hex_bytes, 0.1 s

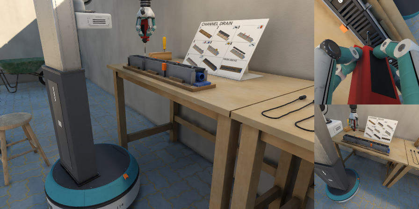R -69 22 1319, -1 100 0, -50 -1 87, 40, tips 0 -22 145, 26 -7 145, 19 26 147, -16 25 146, -15 -15 142. Base. Camera 1100, 0 34 94, 100 1 0

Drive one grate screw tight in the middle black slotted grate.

8007F97C5800800800D828008008008008008008008008008008008007FF80A7F4800800800
